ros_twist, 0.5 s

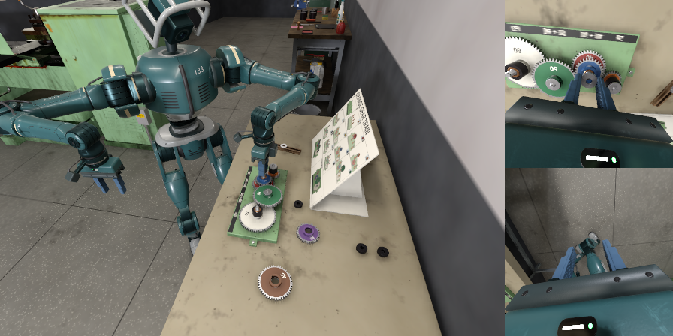R 310 -330 111, 0 0 -100, -52 -85 0, 50. L 440 153 96, 0 0 -100, -69 73 0, 27. Base. Camera 1025 -161 687, -68 32 -66, 44 90 -3

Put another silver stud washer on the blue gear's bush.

right_twist: {linear: {x: 0.000, y: 0.000, z: 0.000}, angular: {x: 0.00, y: 0.00, z: 0.00}}
right_gripper: {position: 0.050}
left_twist: {linear: {x: 0.002, y: 0.003, z: -0.044}, angular: {x: 0.00, y: 0.00, z: 0.00}}
left_gripper: {position: 0.000}
cmd_vel: {linear: {x: 0.000, y: 0.000}, angular: {z: 0.000}}
